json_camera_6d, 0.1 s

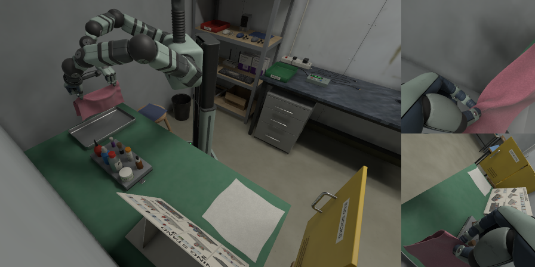R -443 -249 992, -4 73 68, 79 45 -42, 0, tips 13 31 103, 15 44 104, 5 38 53, -9 36 47. L -548 -164 895, -3 73 68, 80 43 -42, 0, tips 14 -37 102, 14 -50 104, 5 -38 52, -8 -36 47. Base. Camera 801, 4 -73 -68
{"right": {"position": [-0.443, -0.249, 0.992], "rotation": [0.615, -0.521, 0.592, 0.787, 0.447, -0.425], "gripper": 0.000, "thumb": [0.013, 0.031, 0.103], "index": [0.015, 0.044, 0.104], "middle": [0.005, 0.038, 0.053], "ring": [-0.009, 0.036, 0.047]}, "left": {"position": [-0.548, -0.164, 0.895], "rotation": [0.602, -0.532, 0.595, 0.798, 0.430, -0.422], "gripper": 0.000, "thumb": [0.014, -0.037, 0.102], "index": [0.014, -0.050, 0.104], "middle": [0.005, -0.038, 0.052], "ring": [-0.008, -0.036, 0.047]}, "base": [0.000, 0.000, 0.000]}

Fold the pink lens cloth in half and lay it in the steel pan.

{"right": {"position": [-0.444, -0.236, 1.005], "rotation": [0.615, -0.520, 0.592, 0.787, 0.448, -0.424], "gripper": 0.000, "thumb": [0.014, 0.040, 0.100], "index": [0.016, 0.037, 0.101], "middle": [0.005, 0.038, 0.053], "ring": [-0.009, 0.035, 0.047]}, "left": {"position": [-0.549, -0.150, 0.907], "rotation": [0.602, -0.532, 0.595, 0.798, 0.431, -0.422], "gripper": 0.000, "thumb": [0.014, -0.042, 0.100], "index": [0.014, -0.045, 0.102], "middle": [0.005, -0.038, 0.052], "ring": [-0.008, -0.036, 0.047]}, "base": [0.000, 0.000, 0.000]}
